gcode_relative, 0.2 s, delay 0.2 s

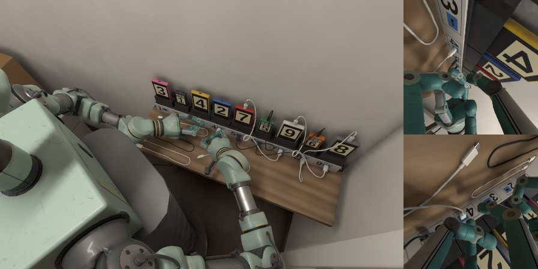R 458 29 853, 28 70 -66, 7 67 74, 31, tips 0 28 103, 18 11 146, -18 10 146. L 452 92 906, 86 -42 -30, 52 73 44, 10, tips 0 0 147, 16 -10 108, -17 -10 109. Base. Camera 169 -295 1705, 28 39 -88, 75 -66 -5

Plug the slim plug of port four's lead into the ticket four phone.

T1 G91 G1 X-4.1 Y-1.6 Z-1.0 A-2.5 B0.1 C7.9 S30.7
T2 G91 G1 X-12.3 Y-6.3 Z-7.0 A6.8 B0.6 C-3.6 S10.1
